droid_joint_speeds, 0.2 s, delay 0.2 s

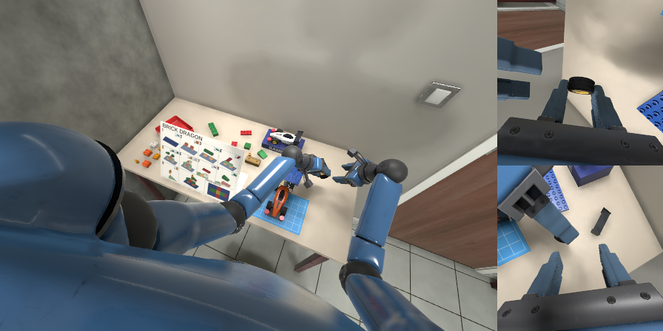R joints 2 20 93 23 -91 107, 623 -145 156, 35 38 -85, 92 -30 25, 56. L joints -18 23 72 35 -61 19, 630 -85 109, 36 -65 -67, 0 72 -70, 37. Torso joints 724. Base. Camera 94 28 837, 50 23 -83, 41 -91 0

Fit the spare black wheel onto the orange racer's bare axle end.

[0.12, -0.03, -0.45, 0.87, 0.17, 0.38, 0.40, 0.21, 0.12, -0.09, 0.33, -0.42, 0.83, 0.99, 0.000, 0.000, 0.000, 0.00]
